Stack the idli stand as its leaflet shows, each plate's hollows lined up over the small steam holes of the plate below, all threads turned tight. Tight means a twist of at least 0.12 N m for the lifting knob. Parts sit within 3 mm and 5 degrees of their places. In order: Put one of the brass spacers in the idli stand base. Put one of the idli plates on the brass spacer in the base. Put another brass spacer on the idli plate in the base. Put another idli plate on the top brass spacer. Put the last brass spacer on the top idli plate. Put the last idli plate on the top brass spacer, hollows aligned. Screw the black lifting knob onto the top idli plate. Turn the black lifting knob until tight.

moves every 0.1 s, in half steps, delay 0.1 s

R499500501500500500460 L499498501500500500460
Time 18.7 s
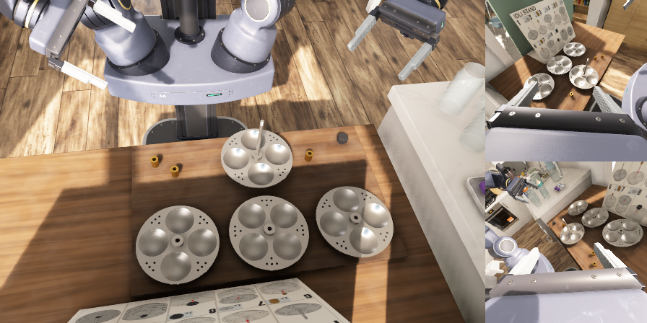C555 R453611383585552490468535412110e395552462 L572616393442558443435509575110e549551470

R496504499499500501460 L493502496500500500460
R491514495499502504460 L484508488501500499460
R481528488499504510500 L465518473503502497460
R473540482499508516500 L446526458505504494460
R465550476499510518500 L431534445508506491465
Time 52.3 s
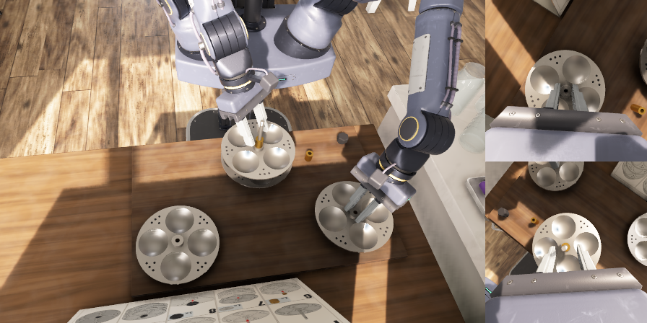C555 R518656378533591474438500421044e464552443 L569672340470593479441500581022e596580421

R452398518500506500500 L450398535500502500500
R448398509501510501500 L443404540500504500500
R442402497501516501500 L436410547500504500500
R436418475501518501500 L431422553500504500500
R431436451500518503500 L422430556500504500500
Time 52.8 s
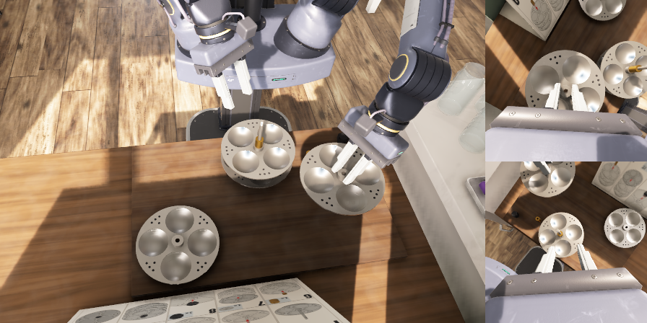C555 R505631380531591472433501426044e450550461 L556647349470593479443500582022e591566434

R436474425502518504500 L415444560500504500500
R444512411503520503500 L410456566500504500500
R458542408501518501500 L410470566501504501500
R465554409499518501500e536516418 L410480566501504501500
R470564409499518501500e534524411 L414498565
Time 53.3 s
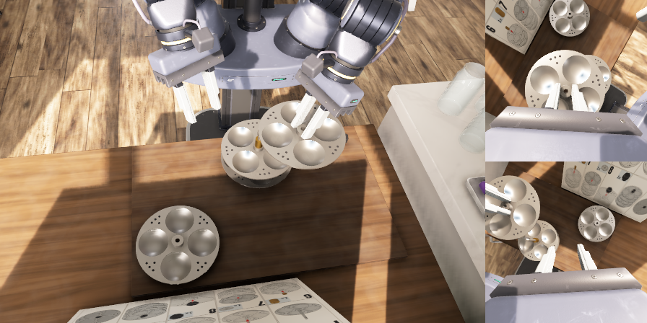C555 R490627361525592470422501438044e455551452 L534634365470593480445500584022e585557445

R473566412500518500500e533532410 L424516557500502500500
R476570414500518500500e531538411 L454528537
R476574414500520503500e530546410 L479530519
R478578421500518503500e526552414 L499520504
R481582427500516500500 L501508501
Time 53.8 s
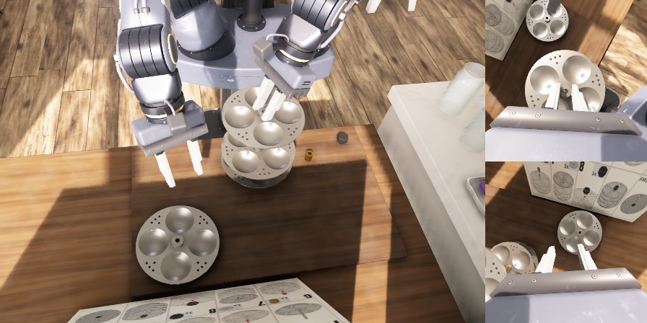C555 R483645338519593467413500451044e463559429 L518638376469593481447500585022e579555447

R483584440497512500500 L501500501
R487584455497508500500 L500500503
R494564475
R498544490
R501522499
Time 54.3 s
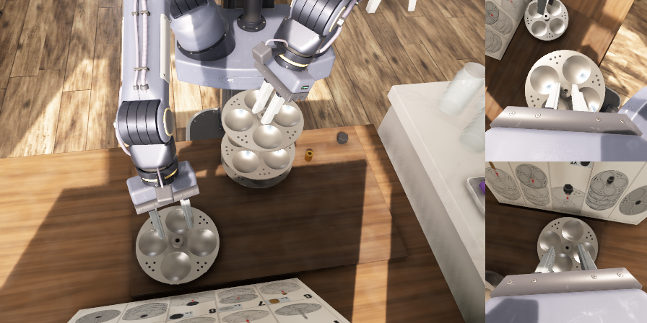C555 R479665324515593466408500460044e467572413 L518640376469593481447500585022e579556446

R501508501500500500500
hold
hold
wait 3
R503496503
hold
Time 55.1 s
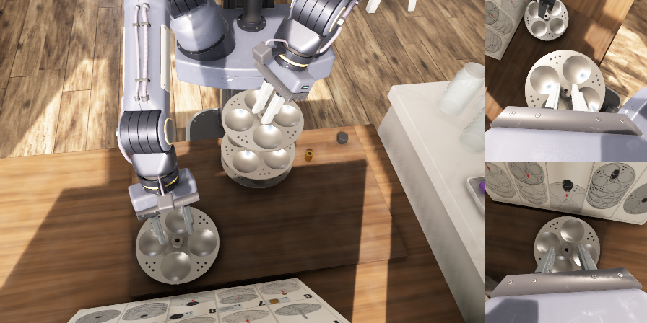C555 R479669323515593466409500460044e467574411 L518640376469593481447500585022e579556446

L503498503
hold
hold
hold
L499500501
L499502501
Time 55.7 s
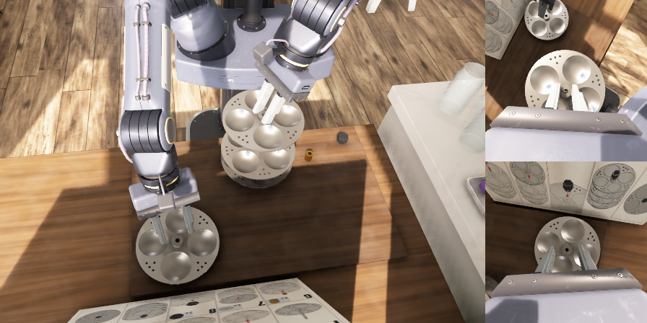C555 R479668323515593466409500460044e467574411 L519640376469593481447500585022e579556447

L500504503
L501508501
L501508501
L501508501
hold
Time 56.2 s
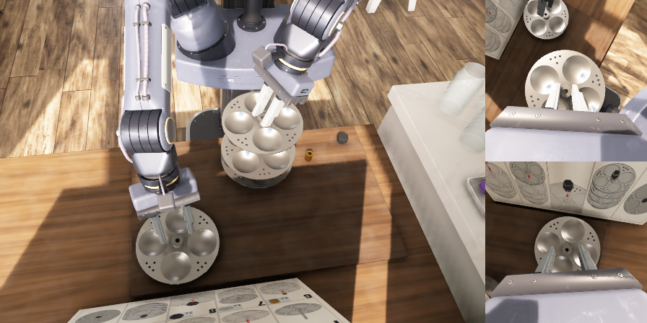C555 R479668323515593466409500460044e467574411 L519642376469593481447500585022e579556446

hold
L500498503
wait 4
L500502503
L500508503
L501510501
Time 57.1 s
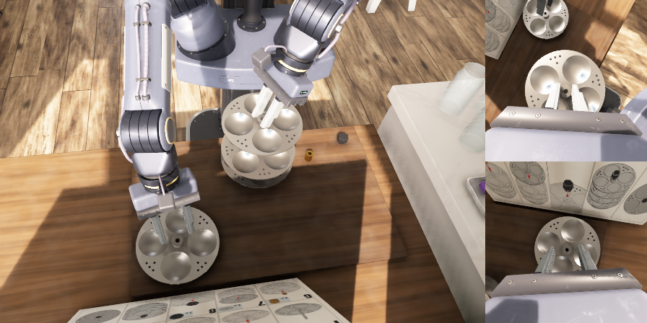C555 R479668323515593466409500460044e467574411 L518643376469593481447500585022e579556445

L501510501
hold
hold
hold
L500510503
L500524503
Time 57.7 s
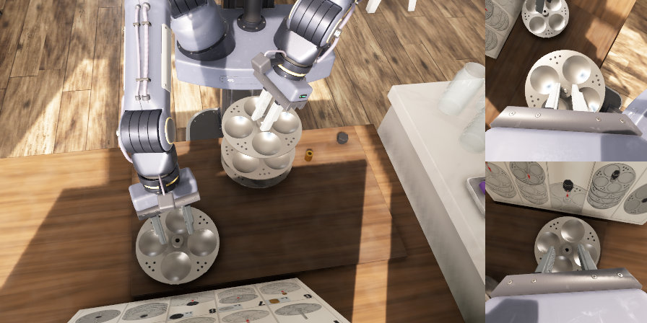C555 R479668323515593466409500460044e467574411 L518645376469593481447500585022e578556445

L500540503e499512477
L501546501
L501540501
L500524503499502501522
L500508503
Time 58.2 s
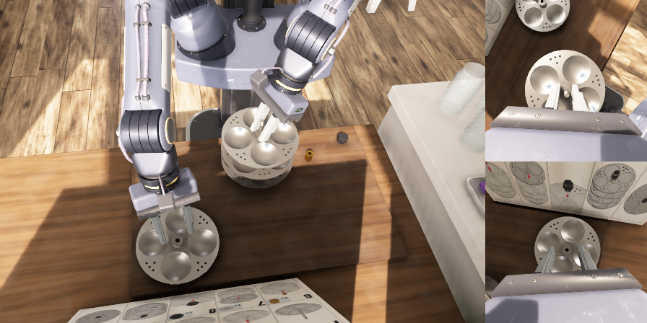C555 R479668323515593466409500460044e467574411 L518654376469593481447500585022e578559440

L500502503500500500500
hold
hold
hold
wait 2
L509490505500500500494
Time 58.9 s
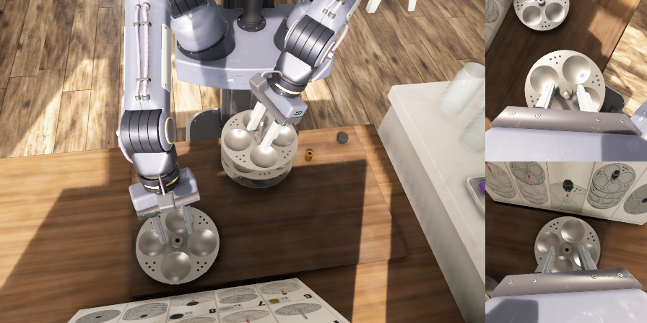C555 R479668323515593466409500460044e467574411 L518656376469593481447500585044e577559439

L517482511
L534468519
L553460523500498500500
L574462523500494500500
L590476519501492499500
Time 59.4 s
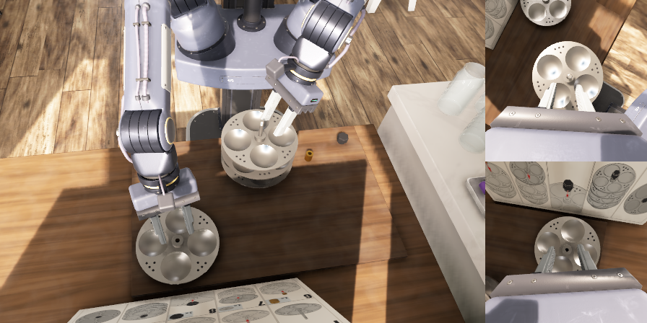C555 R479668323515593466409500460044e467574411 L527650380469593480446500584038e583556446

L594500511501490499500
L588528503500490497500
L571558501501490496500
L551580501503490497500
L528584502501492499500
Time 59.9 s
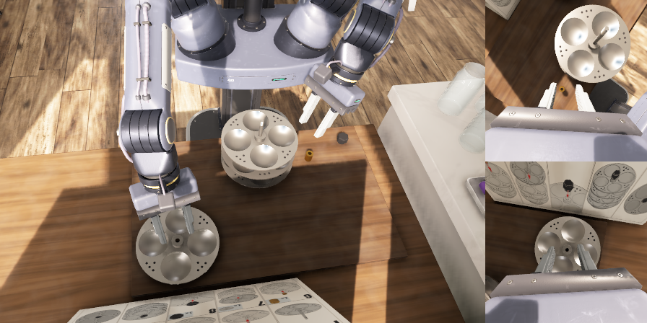C555 R479668323515593466409500460044e467574411 L548656381473594479439500579038e591555453

L514576502500494500500
L506556503
L503534503e502514474
L501516501499500499500e502510486
L499506501
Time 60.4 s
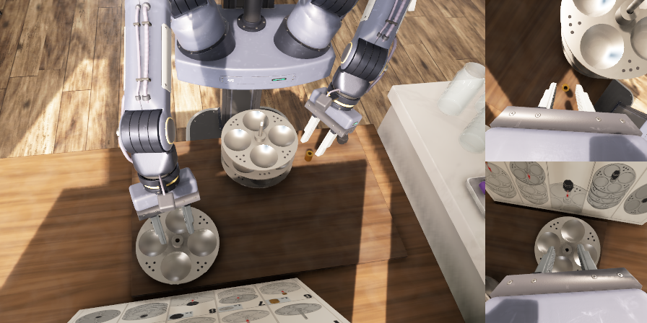C555 R479668323515593466409500460044e467574411 L551671381473594478436500577038e591560444

L499500501
hold
hold
L500508500
L500518500
L500532500
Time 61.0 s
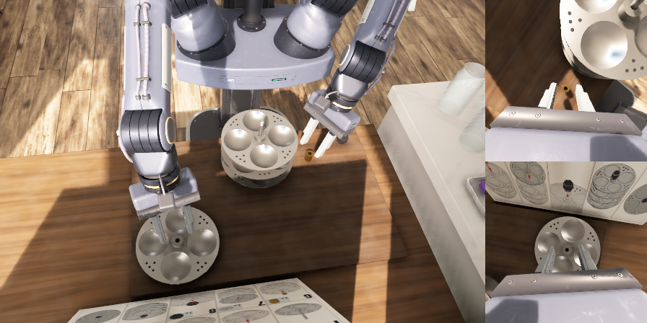C555 R479668323515593465409500460044e467574411 L551672381474594478436500577038e591560442

L500540503
L500534503
L500520503
L499510501
hold
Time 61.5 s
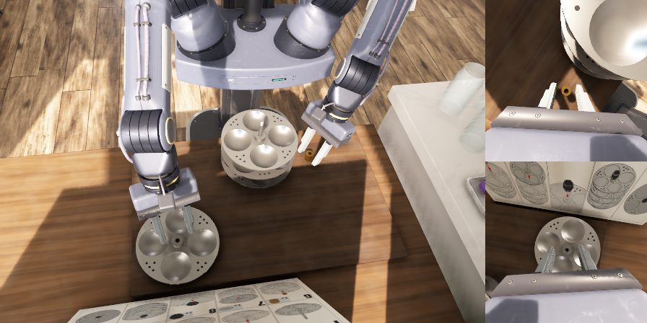C555 R479668323515593466409500460044e467574411 L551681381474594478436500577038e590564437

hold
L501498501500500500472
hold
hold
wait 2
L500498503
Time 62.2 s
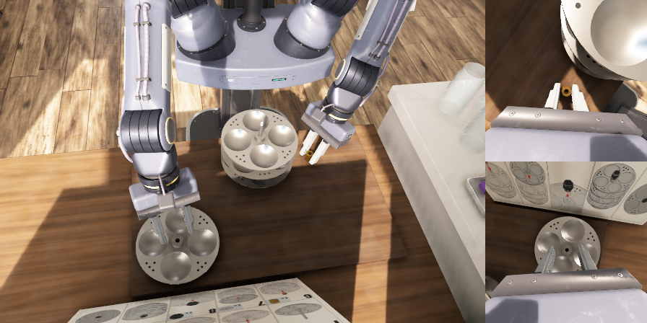C555 R479668323515593466409500460044e467574411 L551681381474594478436500577017e590564436

hold
hold
L499498501500500500493
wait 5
L501498501500500500504
hold
hold
hold
L499488501
L499472501
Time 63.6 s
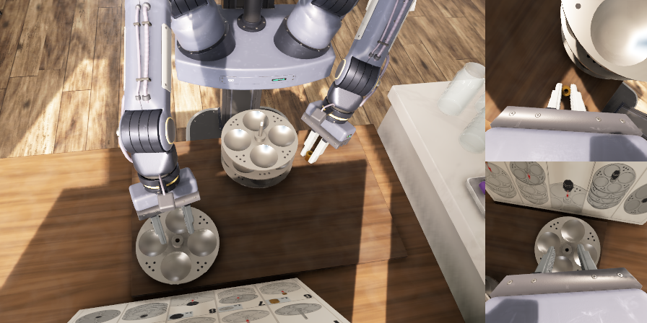C555 R479668323515593466409500460044e467574411 L551681381474594478436500577016e590564436

L499448501
L496426502
L490410502
L486402500
L479402499e504480545
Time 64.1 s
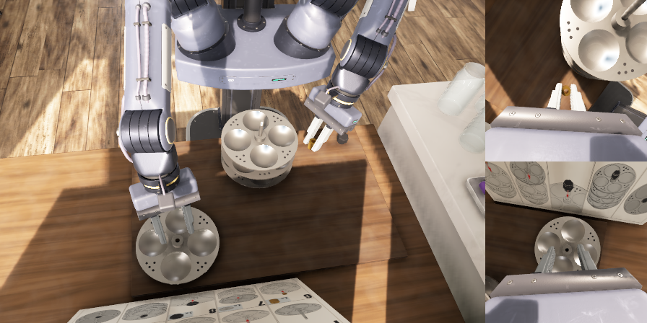C555 R479668323515593466409500460044e467574411 L550666381474594478436500577016e590558446

L469402495
L453410494
L436422492
L419442490
L409460488
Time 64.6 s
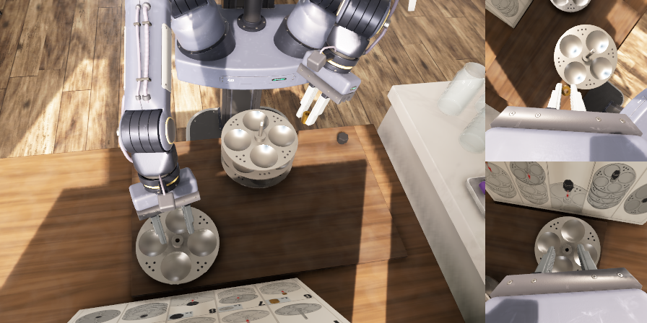C555 R479668323515593466409500460044e467574411 L540643379474594478436500577016e588554455

L412480488
L422492490
L446504493
L474512498
L493512502
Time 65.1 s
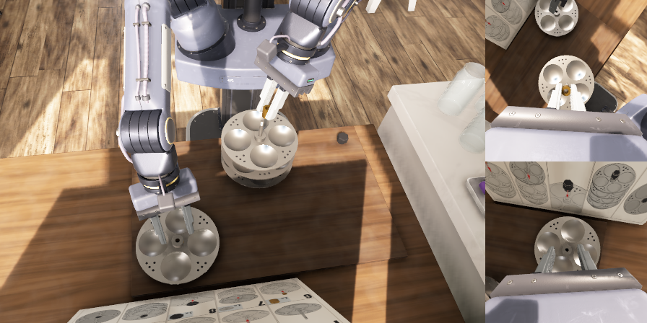C555 R479668323515593466409500460044e467574411 L520638376474594478436500577016e578555448

L499508501
hold
L501500501500498500500
hold
hold
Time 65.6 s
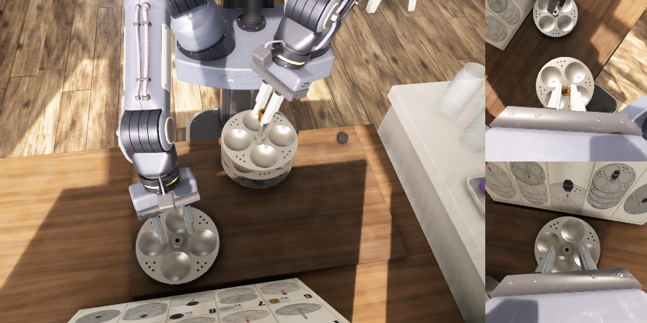C555 R479668323515593466409500460044e467574411 L519640376474594478436500577016e577555447

hold
L502500504
L502502504
L501506501
L501510501
L501510501
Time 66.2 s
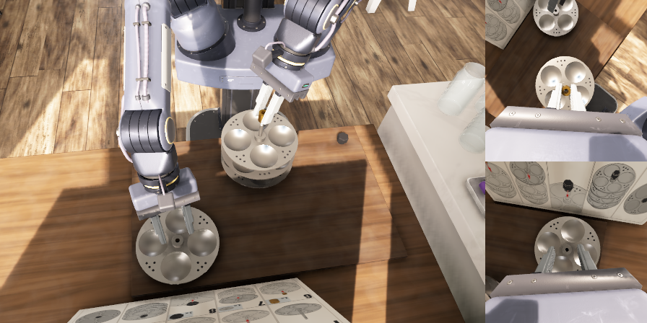C555 R479668323515593466409500460044e467574411 L519641376474594478436500576016e577555447

L500508503
L500504503
hold
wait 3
L500500503
L500504503
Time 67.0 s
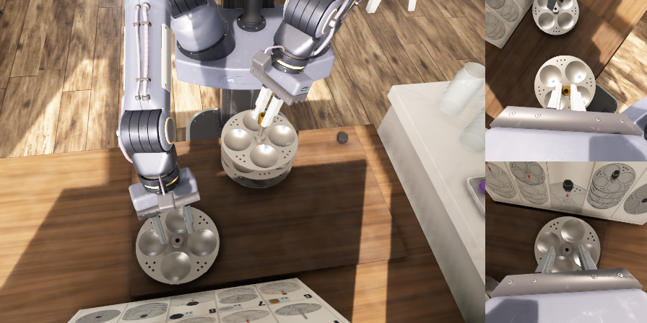C555 R479668323515593466409500460044e467574411 L519643376474594478436500576016e577555447

L501508501
L501510501
L501510501
L500506503
hold
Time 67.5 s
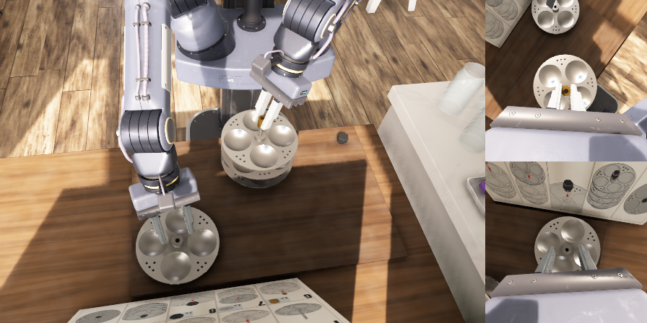C555 R479668323515593466409500460044e467574411 L519645376474594478436500576016e576556446

hold
hold
R501508501 L501508501
R500518500 L501518501
R500532500 L500528500e487504490
R500538500 L499530501e480504492
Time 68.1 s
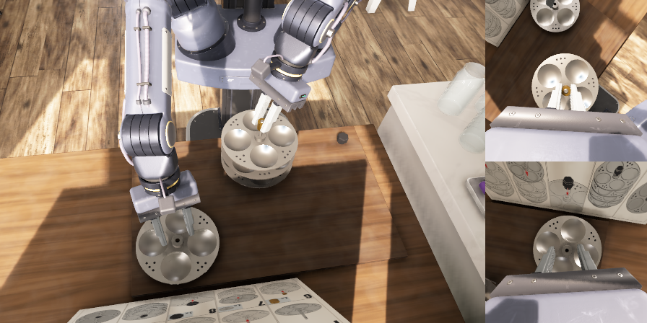C555 R479671323515593466409500460044e467575410 L519648376474594478436500576016e576556445

R500534503 L500526503e483504492
R500522503 L500518503
R500508503 L500508503
hold
L501498501
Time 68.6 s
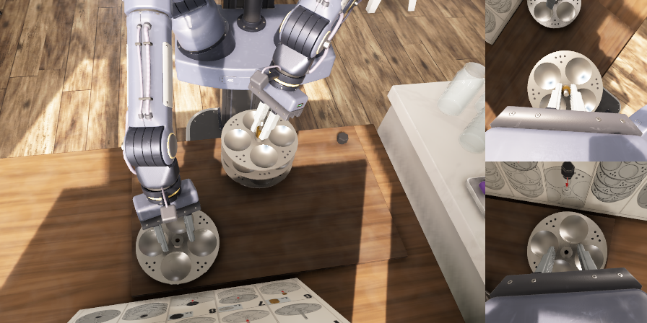C555 R479678323515593466409500460044e467578408 L519653376474594478436500576016e573557443

R500498503500500500470 L501498501500500500522
hold
hold
hold
hold
hold
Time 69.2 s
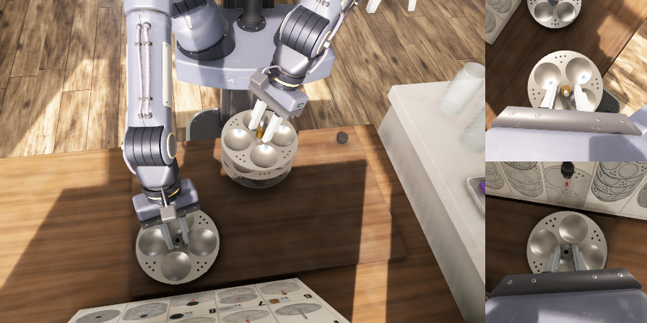C555 R479678323515593466409500460022e467578408 L519653376474594478436500576038e573557443

hold
hold
R504484504 L503486506500500500506
R509466511 L509470508
R516436521499498501500 L519444515
R524416530500496500500 L527424520
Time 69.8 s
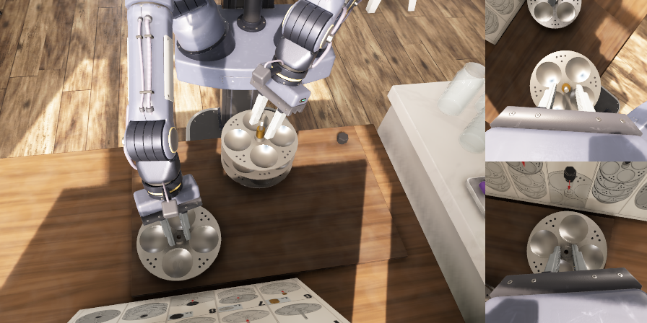C555 R480673324515593466409500460022e468576409 L520649377474594478436500576038e574556445

R532404539500484500500 L538410527501498499500
R535406544500472500500 L548406531504496496500
R538414550500464500500 L562412534507492493500
R543420554500462500500 L575424535510490490500
R547430558500460500500 L587452536510488490500
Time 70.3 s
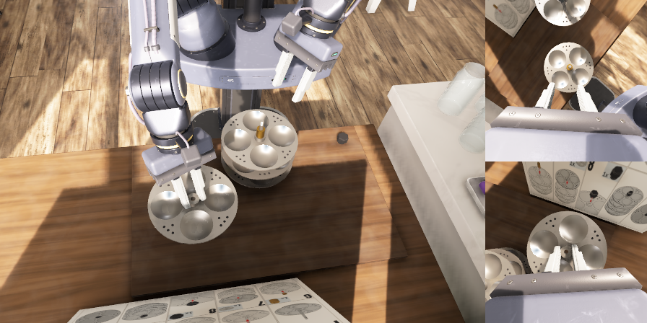C555 R489651335522593469419499442022e466564422 L532627384478595480433500574044e583551460

R550436561500460500500 L601480535511488488500
R553446566501460499500 L603516531511488488500
R556452572501460499500 L600544525511488488500
R559462575500460500500 L588566523512488490500
R559472575500462500500 L578576519511490491500
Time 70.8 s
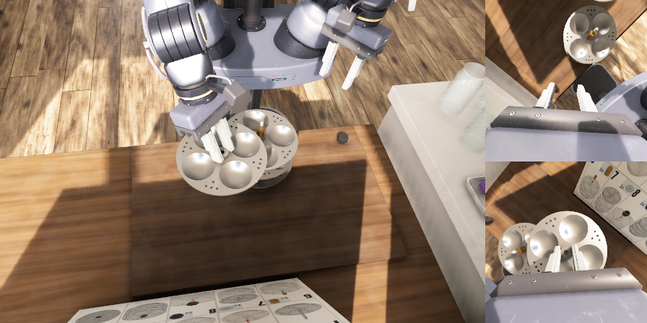C555 R501637350531593478442500419022e462557434 L555627391488598486426500567044e590550470

R560478579500460500500 L568588518511490491500
R559486580501462499500 L557594515511488491500
R557502579501468499500 L544600514510488490500
R556518572500476500500 L534604510510490490500
R535528547500488500500 L521600506507492493500
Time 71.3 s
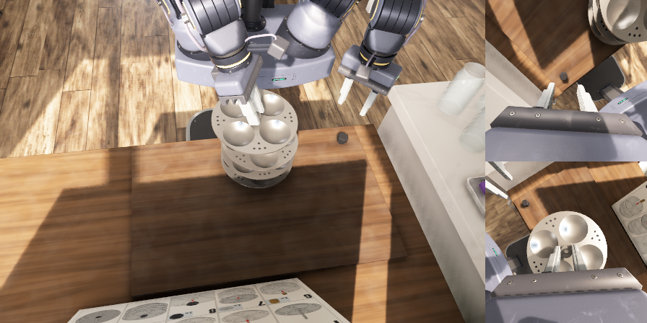C555 R517634372537592490474500403022e460553442 L572653396497600497419500558044e590552463

R515528522 L513590504504494496500
R502520507 L504566504501498499500
R499510501500500500500 L502542504
L500518503
hold
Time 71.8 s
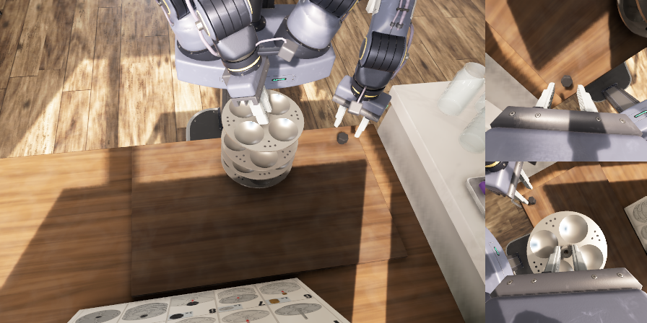C555 R521640376537593491477500403022e461553442 L575671396500600500417500556044e586555449

R499498501 L499500501
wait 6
R499498501
hold
hold
hold
R499500504
R499504504
R500506503
R500506503
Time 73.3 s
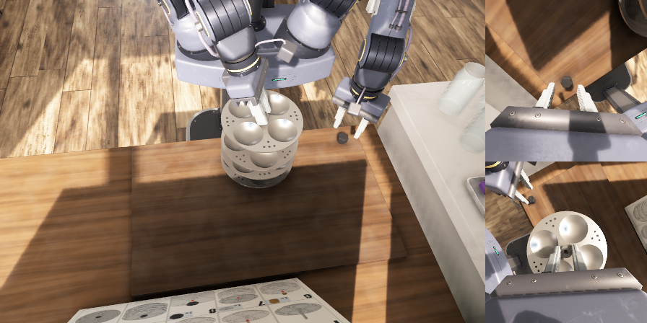C555 R520640376537593491477500403022e461553442 L575672396500600500417500556044e586556449

R500506503
R499506501
R499506501
hold
R500500503
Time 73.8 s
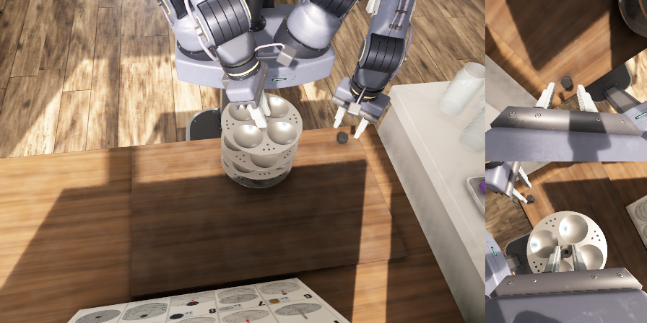C555 R520642376537593491477500403022e461553441 L575672396500600500417500556044e586556449

hold
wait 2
R499500501
R499504501
R500508503
R500510503
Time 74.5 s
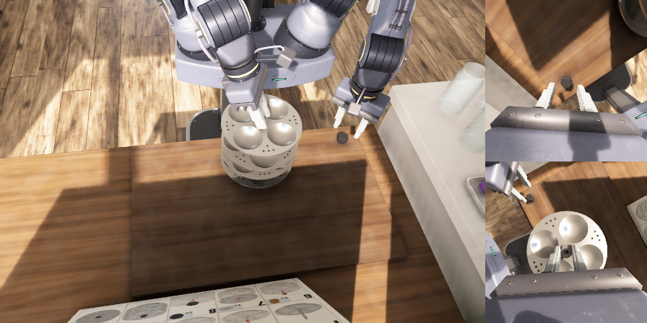C555 R520644376537593491477500403022e461554441 L575672396500600500417500556044e586556449

R500508503e495504490
hold
hold
hold
R499502501 L499508501
R499506501 L499518501
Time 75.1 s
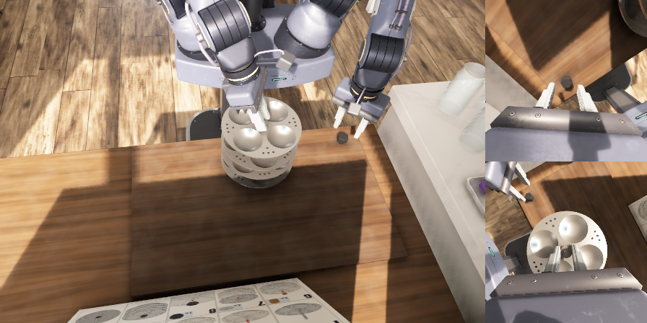C555 R521645376537593491477500403022e461554440 L575672396500600500417500556044e586556449

R499510501 L499532501
R500508503 L499538501
R500504503 L499532501
L499520501
L499508501
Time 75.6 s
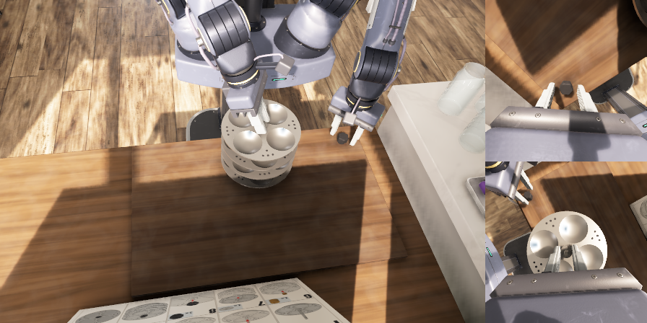C555 R521647376537593491477500403022e461554439 L574680396500600500417500556044e584558443

hold
hold
R499500501500500500522 L501500501500500500471
hold
L499498501
hold
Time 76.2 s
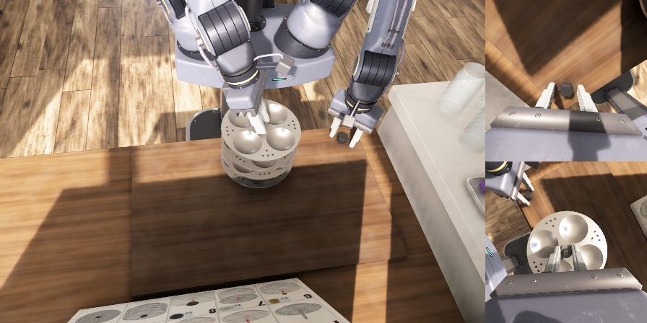C555 R521647376537593491477500403022e461554439 L575681396500600500417500556042e584559441

L499498501
R500498503
hold
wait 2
R489492503 L496488502
R475486506 L490472499
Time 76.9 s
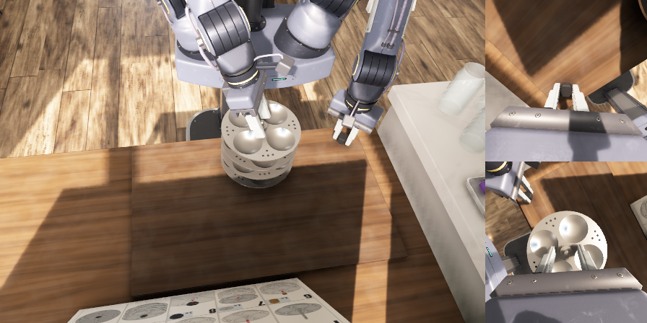C555 R521647376537593491477500403044e461554439 L574681396500600500417500556024e584559442

R449482510500506500500 L480448495
R428482512500512500500 L470430491
R424486511500522500500 L457416487500506500500
R431492509501532501500 L447412483500514500500
R435496508500536503500 L439414481500518500500
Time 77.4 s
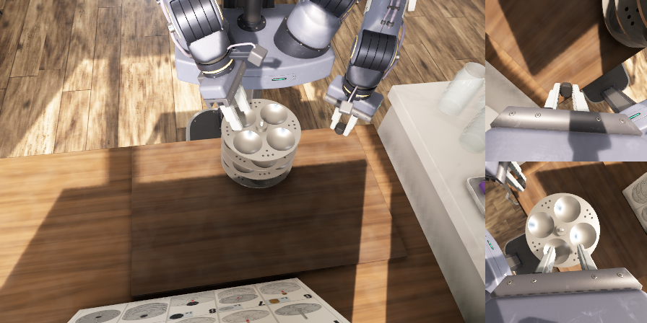C555 R507644378536592488469500405044e454552446 L568667394500600500418500557024e583555450

R435498508500538503500 L431420479500520500500
R434498506501538501500 L426428477500522500500
R434500506501538501500 L420434474500522500500
R435500508501536501500 L414444471500520500500
R435500508500536503500 L410452470500520500500
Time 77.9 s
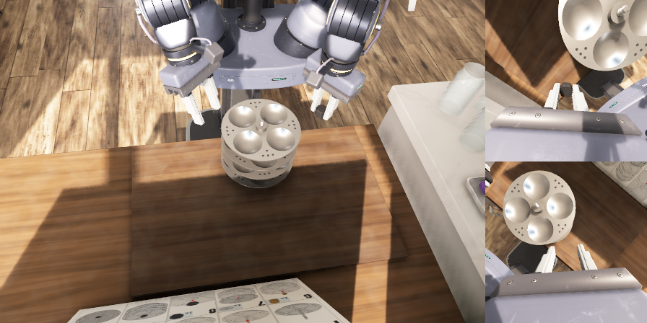C555 R490644379529593478439500421044e448551456 L550647387500600500430500571024e578553452

R432502508500538503500 L406458469500522500500
R434502509501536501500 L407464470500520500500
R439502509501534501500 L413476473499516501500
R445502509501530501500 L424490475499510501500e458522463
R458502507501522501500 L450508486
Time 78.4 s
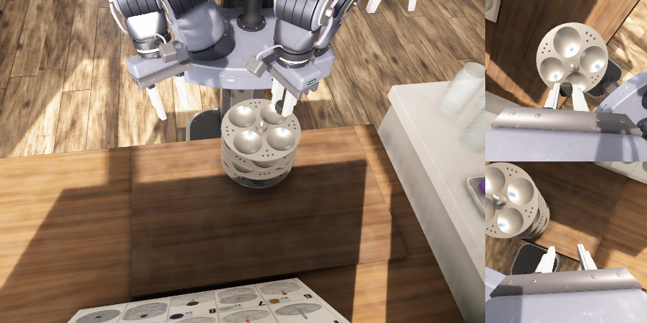C555 R473644381520594471417500444044e444551464 L527637379500600500443500582024e566557444

R472500504501514501500 L479518494
R486498503 L494516500
L501508501
hold
hold
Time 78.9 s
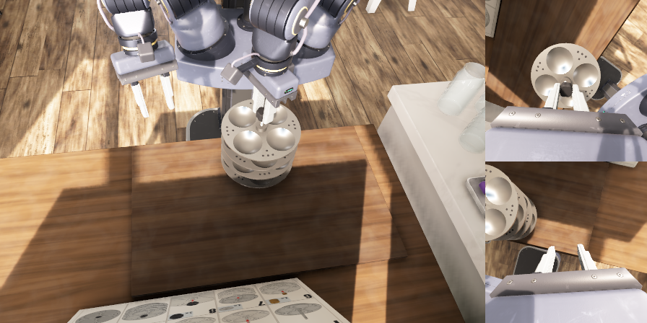C555 R466645381516594470411500454044e443551466 L519640377500600500445500583024e562559439

L501500501
hold
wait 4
R503500503
hold
R503498503
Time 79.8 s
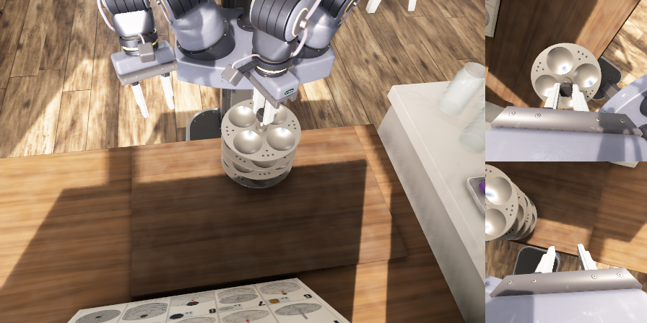C555 R466645381516594470411500454044e443551466 L520640377500600500444500583024e562559439

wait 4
L501502501
L501506501
L501510501
L501510501
L500510503
